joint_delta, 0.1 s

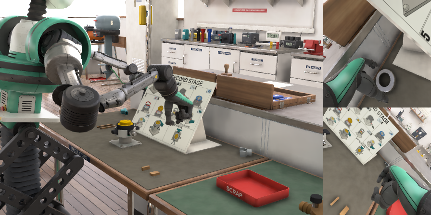R joints -27 59 34 132 62 -66 7, 399 -346 157, -1 -1 -100, 97 26 -2, 5, tips 17 32 106, 18 62 108, 7 43 74, -10 40 66, -21 39 59. L joints 91 33 -110 47 121 -33 -30, 700 251 61, 0 0 -100, -87 50 0, 93, tips 15 7 124, 24 -101 126, 7 -100 126, -10 -40 66, -21 -39 60. Torso joints 218. Base. Camera -433 -1445 545, 56 80 -23, 82 -57 1

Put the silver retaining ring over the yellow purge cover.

R500500500500500500500501t500500500i500500500m500500500r500500499l500500500 L468477521458508504472501t500500500i500501500m500501500r500500500l500500500 B500500500
